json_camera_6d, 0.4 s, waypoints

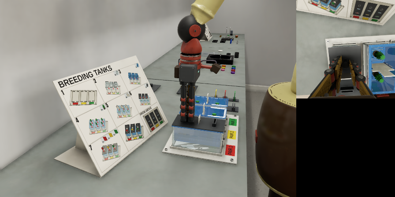R 134 54 910, 2 94 35, 33 -34 88, 20. Base. Camera 479, -1 -94 -34
{"arm": {"position": [0.134, 0.054, 0.910], "rotation": [-0.945, -0.097, 0.314, 0.328, -0.336, 0.883], "gripper": 0.020}, "base": [0.000, 0.000, 0.000]}

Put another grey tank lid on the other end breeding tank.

{"arm": {"position": [0.134, 0.054, 0.910], "rotation": [-0.945, -0.097, 0.314, 0.328, -0.336, 0.883], "gripper": 0.031}, "base": [0.000, 0.000, 0.000]}
